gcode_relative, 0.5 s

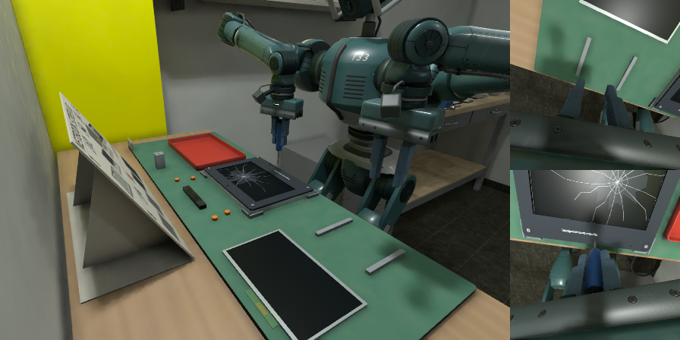R 340 0 124, 0 0 -100, 37 -93 0, 17. L 398 378 181, 0 0 -100, 15 -99 0, 30. Base. Camera 834 639 392, -49 -77 -41, -84 53 2

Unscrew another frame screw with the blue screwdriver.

T1 G91 G1 X-0.1 Y100.3 Z2.4 A-0.1 B0.2 C-13.9 S0.0
